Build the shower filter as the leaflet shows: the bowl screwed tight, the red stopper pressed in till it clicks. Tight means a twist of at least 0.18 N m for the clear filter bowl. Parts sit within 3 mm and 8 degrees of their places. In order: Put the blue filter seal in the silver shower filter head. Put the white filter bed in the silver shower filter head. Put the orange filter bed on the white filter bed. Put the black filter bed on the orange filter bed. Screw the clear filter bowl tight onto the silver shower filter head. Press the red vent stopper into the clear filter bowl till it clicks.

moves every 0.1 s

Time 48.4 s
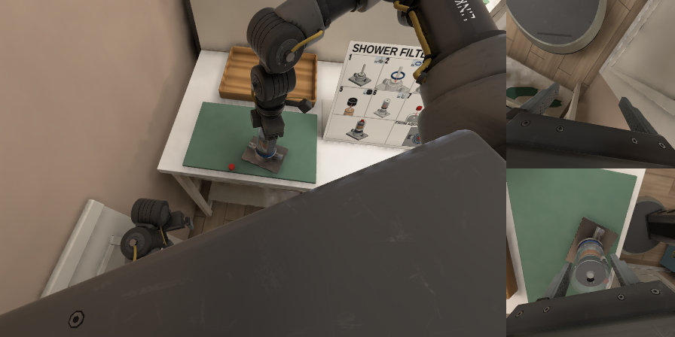C564 R510633337500600500533500406069e560535357 L430695282497600495403496478110e439641208

R500499500500443500500e497496499
R500499500500443500500
R500500500500442500500
R500500500500442500500e499496500
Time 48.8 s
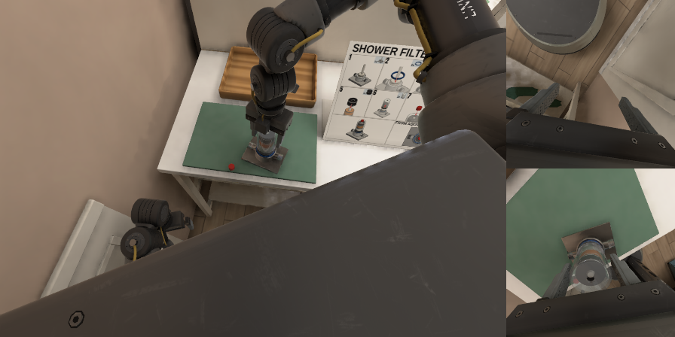C564 R510633337500600500591500459069e559533357 L430696282497600495403496478110e439641208

R500500500500443500500
R500499500500443500500
R500500500500442500500e498496499
R500500500500442500500
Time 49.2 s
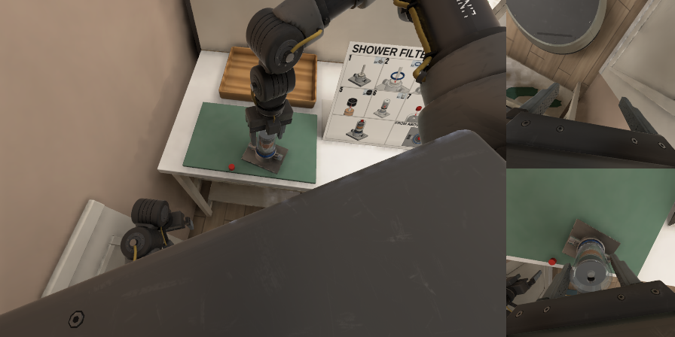C564 R510633337500600500593500537069e558532356 L430696282497600495403496478110e439641208

R500499500500442500500
R500499500500443500500
R500500500500442500500e499495500
R500500500500442500500
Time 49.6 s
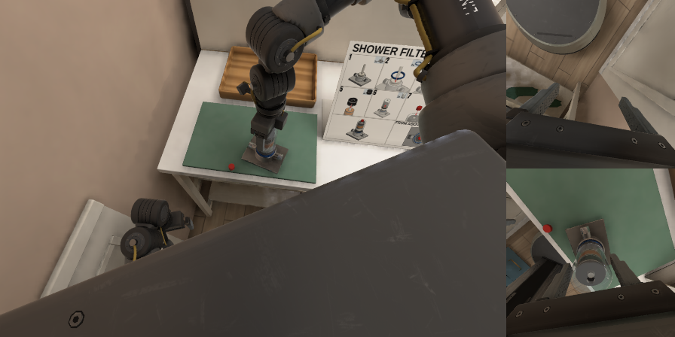C564 R510632337500600500537500593069e558531356 L430696282497600495403496478110e439641208

R500500500500442500500
R500500499500444500500e500496500
R500500500500452500500
R500499500500463500500
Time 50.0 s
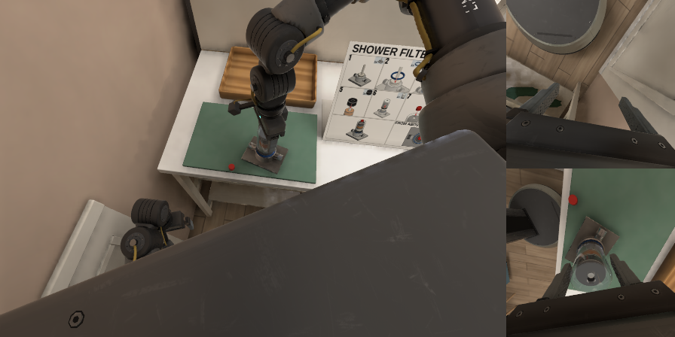C564 R510633337500600500462500593069e557529356 L430696282497600495403496478110e439641208

R500499500500480500500
hold
R500500500
R500500500499500500485
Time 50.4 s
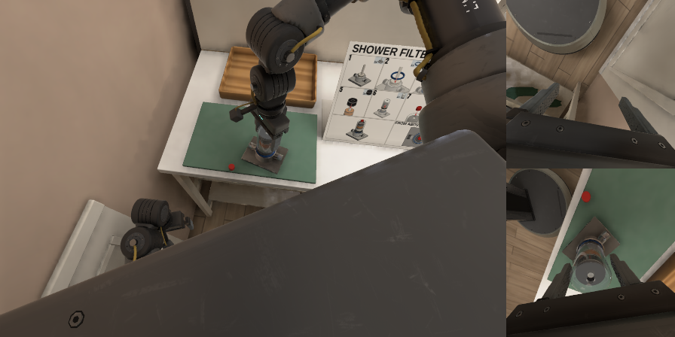C564 R510632337500600500446500584069e557529356 L430696282497600495403496478110e439641208

hold
R500500500500500500500
hold
hold
R500500500500500500495
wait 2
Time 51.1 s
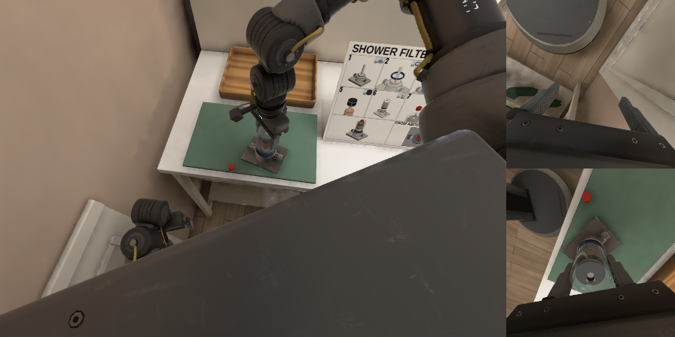C564 R510632337500600500446500584058e557529356 L430696282497600495403496478110e439641208

R500500500500516500500
R500500500500533500500e500500500
R500501500500547500500
R500501500500553500500
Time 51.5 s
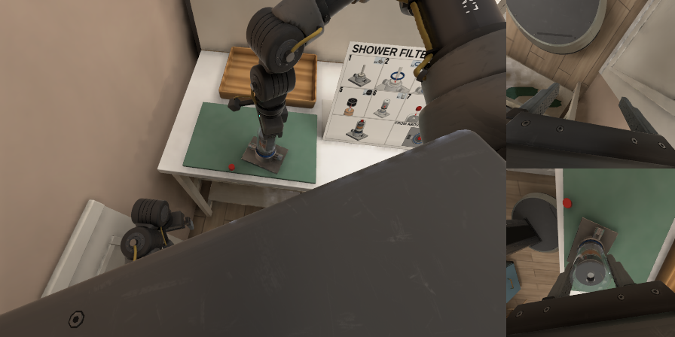C564 R510633337500600500491500600058e557530356 L430696282497600495403496478110e439641208

R500501500500557500500e503503501
R500501500500557500500
R500501500500558500500
R500501500500558500500
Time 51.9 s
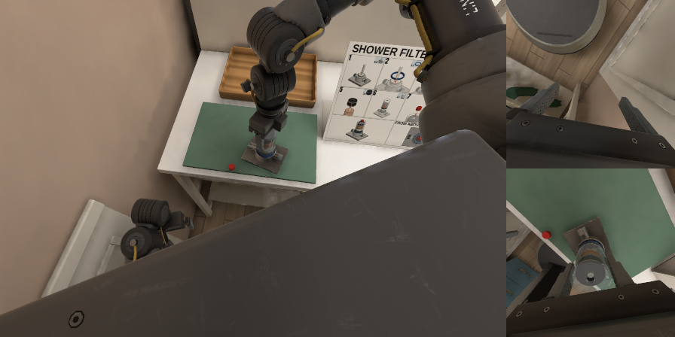C564 R510633338500600500566500575058e558531356 L430696282497600495403496478110e439641208

R500501499500557500500e499503500
R500501499500558500500
R500501499500557500500
R500501499500559500500
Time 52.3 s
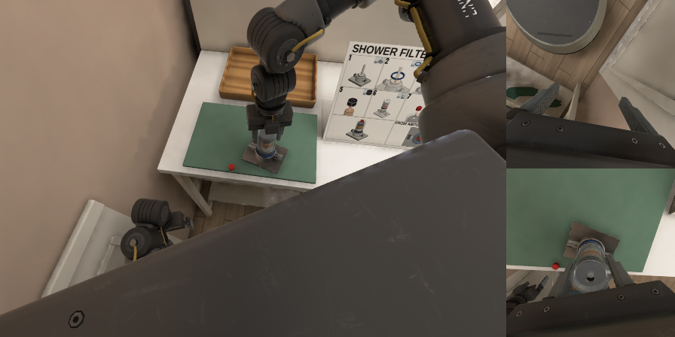C564 R510633337500600500600500504058e559533356 L430696282497600495403496478110e439641208

R500501499500558500500e499503500
R500501499500557500500
R499501499500558500500
R499501499500559500500
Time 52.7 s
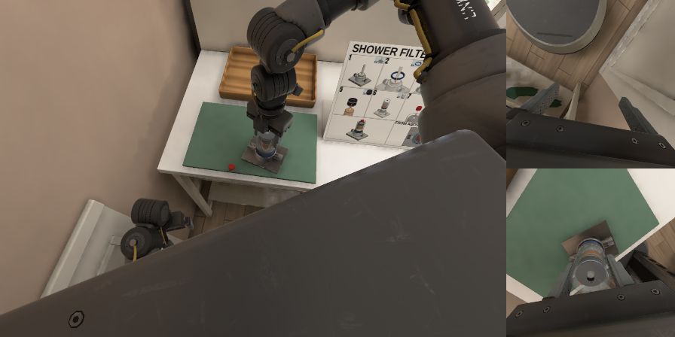C564 R510633337500600500571500430058e560534357 L430696282497600495403496478110e439641208

R499501499499557500500e499503500
R499501499499557500500
R499501499500558500500
R499501499499558500500
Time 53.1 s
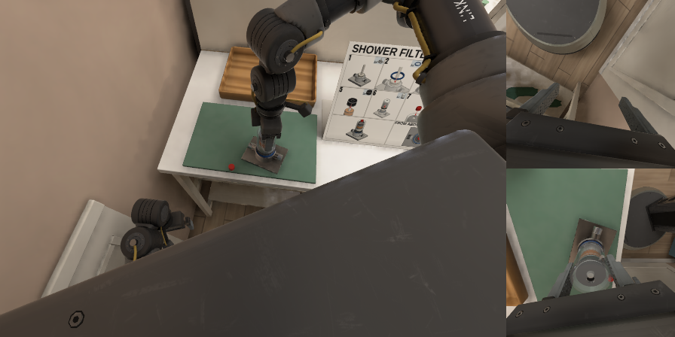C564 R510633337500600500499500400058e560535357 L430696282497600495403496478110e439641208

R499501500499558500500e500502500
R499501500500556500500
R499501500500548500500
R499501500500536500500
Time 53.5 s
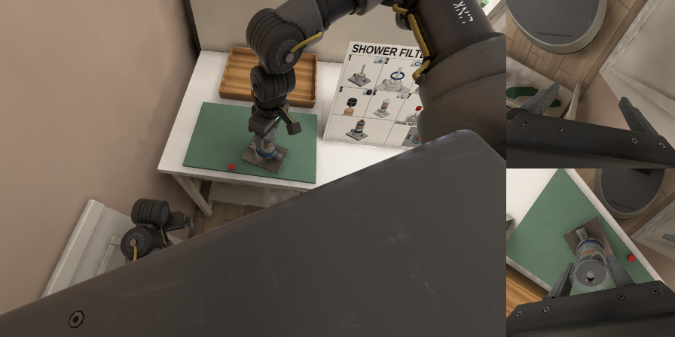C564 R510633337500600500433500426058e560536357 L430696282497600495403496478110e439641208

R499501500500520500500
R499501500500508500514
R499501500500501500512
hold
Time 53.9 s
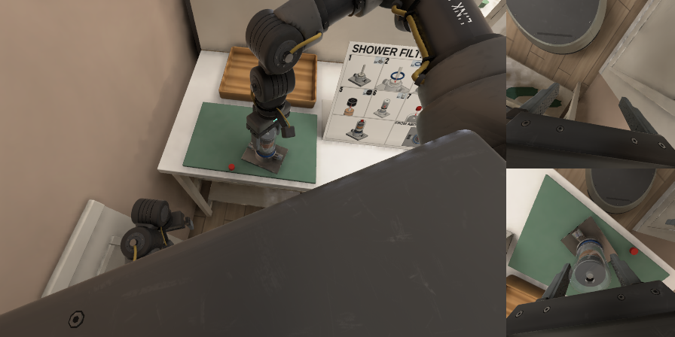C564 R510633337500600500425500434070e560537357 L430696282497600495403496478110e439641208

hold
R500500500500497500500
R500500500500484500500
R500500500500469500500
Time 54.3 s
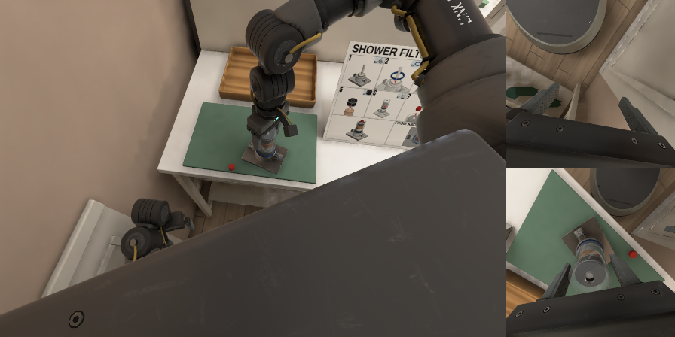C564 R510633337500600500435500424070e560537357 L430696282497600495403496478110e439641208

R500499500500455500500e501495500
R500499500500447500500
R500499500500443500500e500494500
R500500499500442500500
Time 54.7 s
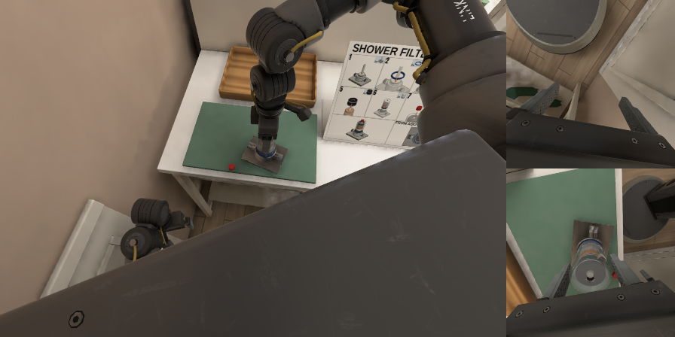C564 R510633337500600500503500400070e560536357 L430696282497600495403496478110e439641208

R500500500500443500500
R500501500500443500500e497496499
R500500500500442500500
R500499500500442500500
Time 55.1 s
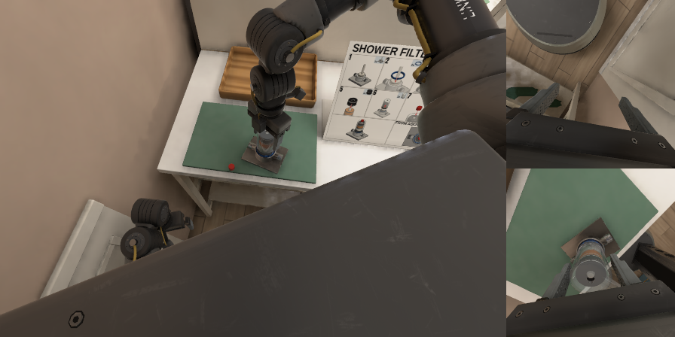C564 R510633337500600500575500433070e559534357 L430696282497600495403496478110e439641208

R500499500500442500500
R500500500500443500500e499496500
R500500500500443500500
R500500500500442500500
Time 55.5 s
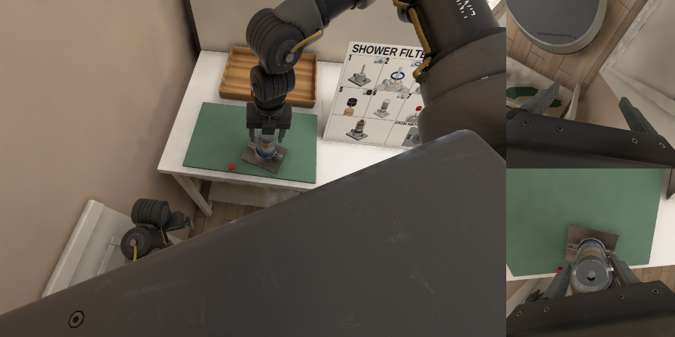C564 R510633337500600500600500508070e559533357 L430696282497600495403496478110e439641208

R500500500500442500500e500496500
R500500500500442500500
R500500500500442500500
R500500500500442500500e500495500
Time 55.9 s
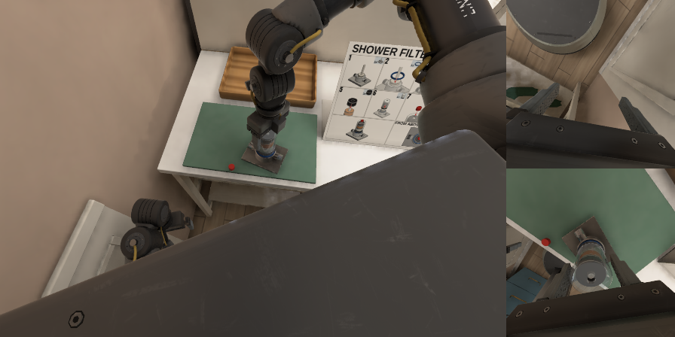C564 R510633337500600500563500578070e558532356 L430696282497600495403496478110e439641208

R500500500500442500500
R500499500500443500500
R500500499500443500500e500496500
R500500500500444500500
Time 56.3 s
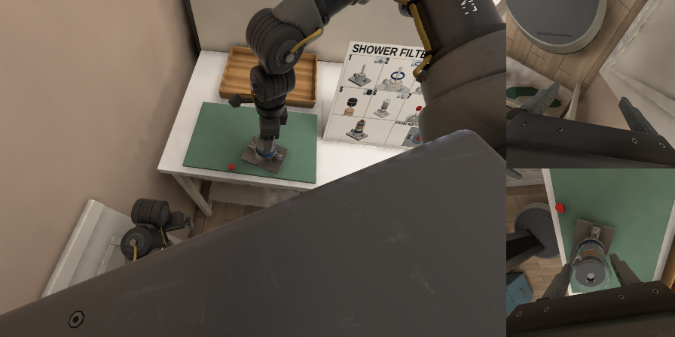C564 R510633337500600500487500599070e557530356 L430696282497600495403496478110e439641208

R500500500500452500500
R500500500500464500500e500496500
R500500500500480500500
R500500500500492500500
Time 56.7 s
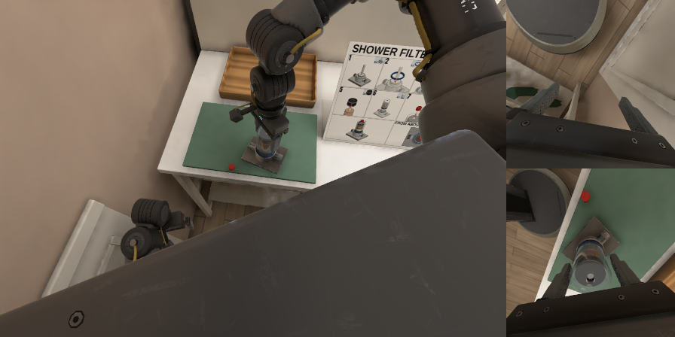C564 R510633337500600500446500584070e557529356 L430696282497600495403496478110e439641208

hold
R500499500500500500485
hold
hold
